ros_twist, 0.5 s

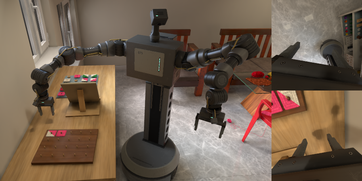R 600 -522 80, 0 0 -100, 51 -86 0, 68. L 447 481 229, 0 0 -100, 0 -100 0, 110. Base. Camera 1340 531 947, -76 -40 -51, -47 88 1

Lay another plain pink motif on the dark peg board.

right_twist: {linear: {x: -0.221, y: -0.152, z: 0.001}, angular: {x: 0.00, y: 0.00, z: 0.02}}
right_gripper: {position: 0.068}
left_twist: {linear: {x: 0.000, y: 0.000, z: 0.000}, angular: {x: 0.00, y: 0.00, z: 0.00}}
left_gripper: {position: 0.110}
cmd_vel: {linear: {x: 0.000, y: 0.000}, angular: {z: 0.000}}
